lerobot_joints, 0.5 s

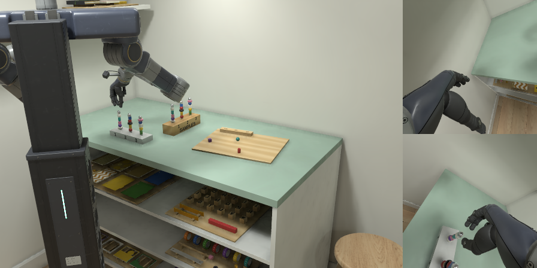R joints 44 55 -74 86 50 -63 4, 573 -153 160, 1 -1 -100, 87 49 1, 25, tips 15 27 125, 24 67 126, 6 66 126, -10 40 66, -22 39 60. L joints -44 41 52 112 -24 -98 -24, 496 182 245, 0 0 -100, -100 0 0, 96, tips 15 12 123, 21 -106 124, 4 -106 125, -13 -107 122, -28 -104 102. Torso joints 661. Base. Camera -1255 -245 683, 92 -15 -36, -17 -98 -2
{"right_j1.pos": 44.4, "right_j2.pos": 54.5, "right_j3.pos": -74.3, "right_j4.pos": 85.8, "right_j5.pos": 49.6, "right_j6.pos": -62.9, "right_j7.pos": 4.0, "right_grip.pos": 26, "right_thumb_x.pos": 14.6, "right_thumb_y.pos": 26.7, "right_thumb_z.pos": 124.7, "right_index_x.pos": 23.7, "right_index_y.pos": 66.7, "right_index_z.pos": 125.6, "right_middle_x.pos": 6.4, "right_middle_y.pos": 66.5, "right_middle_z.pos": 125.7, "right_ring_x.pos": -9.7, "right_ring_y.pos": 40.4, "right_ring_z.pos": 65.8, "right_little_x.pos": -21.6, "right_little_y.pos": 38.8, "right_little_z.pos": 59.5, "left_j1.pos": -43.6, "left_j2.pos": 40.6, "left_j3.pos": 52.2, "left_j4.pos": 112.4, "left_j5.pos": -24.1, "left_j6.pos": -98.1, "left_j7.pos": -24.1, "left_grip.pos": 100, "left_thumb_x.pos": 15.0, "left_thumb_y.pos": 12.0, "left_thumb_z.pos": 123.1, "left_index_x.pos": 21.1, "left_index_y.pos": -105.7, "left_index_z.pos": 124.2, "left_middle_x.pos": 4.0, "left_middle_y.pos": -106.2, "left_middle_z.pos": 125.3, "left_ring_x.pos": -12.5, "left_ring_y.pos": -106.9, "left_ring_z.pos": 121.5, "left_little_x.pos": -28.1, "left_little_y.pos": -104.4, "left_little_z.pos": 102.2, "t1.pos": 660.7, "forward.pos": 0.0, "left.pos": 0.0, "turn_left.pos": 0.0}

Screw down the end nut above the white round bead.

{"right_j1.pos": 44.0, "right_j2.pos": 55.3, "right_j3.pos": -73.7, "right_j4.pos": 82.7, "right_j5.pos": 56.4, "right_j6.pos": -62.1, "right_j7.pos": -5.2, "right_grip.pos": 26, "right_thumb_x.pos": 14.7, "right_thumb_y.pos": 26.6, "right_thumb_z.pos": 124.7, "right_index_x.pos": 23.7, "right_index_y.pos": 66.3, "right_index_z.pos": 125.6, "right_middle_x.pos": 6.4, "right_middle_y.pos": 66.6, "right_middle_z.pos": 125.7, "right_ring_x.pos": -9.8, "right_ring_y.pos": 40.4, "right_ring_z.pos": 65.8, "right_little_x.pos": -21.4, "right_little_y.pos": 38.9, "right_little_z.pos": 59.6, "left_j1.pos": -43.6, "left_j2.pos": 40.6, "left_j3.pos": 52.2, "left_j4.pos": 112.3, "left_j5.pos": -24.1, "left_j6.pos": -98.2, "left_j7.pos": -24.1, "left_grip.pos": 100, "left_thumb_x.pos": 15.0, "left_thumb_y.pos": 12.0, "left_thumb_z.pos": 123.1, "left_index_x.pos": 21.1, "left_index_y.pos": -105.7, "left_index_z.pos": 124.2, "left_middle_x.pos": 4.0, "left_middle_y.pos": -106.2, "left_middle_z.pos": 125.3, "left_ring_x.pos": -12.5, "left_ring_y.pos": -106.9, "left_ring_z.pos": 121.5, "left_little_x.pos": -28.1, "left_little_y.pos": -104.4, "left_little_z.pos": 102.2, "t1.pos": 660.7, "forward.pos": 0.1, "left.pos": 0.0, "turn_left.pos": 0.0}
